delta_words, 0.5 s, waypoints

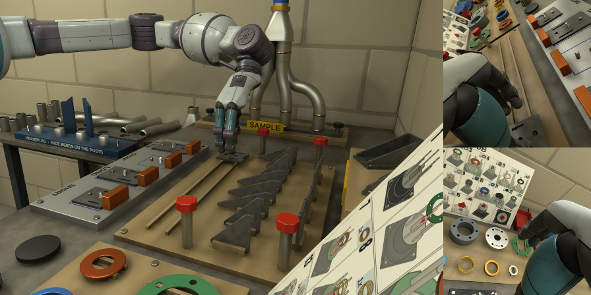R -341 -27 211, 0 100 0, 71 0 -71, 119, tips 21 -14 152, 30 130 154, 6 130 155. L 24 244 743, -1 100 -1, 30 2 95, 50, tips 21 -23 153, 30 -93 154, 6 -94 155. Base. Camera 295, 1 33 94, 100 -2 0

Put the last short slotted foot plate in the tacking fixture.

R right 0 L right 6 down 16 away 5 tipaway 0t500501500m500500500 B500500500
